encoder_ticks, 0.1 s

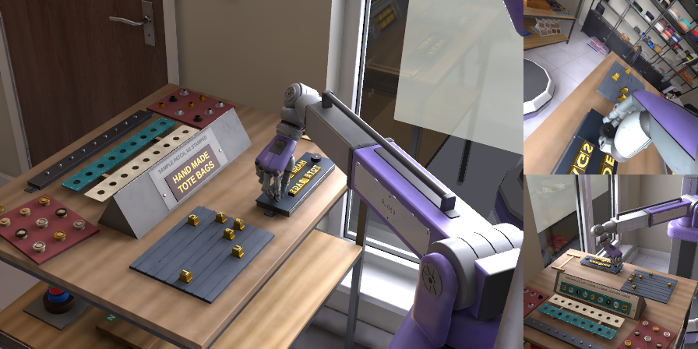R joints 37 88 197 32 -107 -118, 588 -291 46, 0 0 -100, 8 100 0, 21, tips 15 28 122, 24 63 123, 6 66 123, -9 31 76, -18 31 68. Torso joints 621. Base. Camera -88 932 1021, 42 -72 -55, -86 -51 1
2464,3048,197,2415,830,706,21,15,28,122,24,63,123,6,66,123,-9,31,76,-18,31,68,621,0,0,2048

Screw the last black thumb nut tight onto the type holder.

2488,3047,153,2466,990,938,6,16,38,119,23,55,121,5,58,120,-9,30,72,-16,31,64,621,0,0,2048
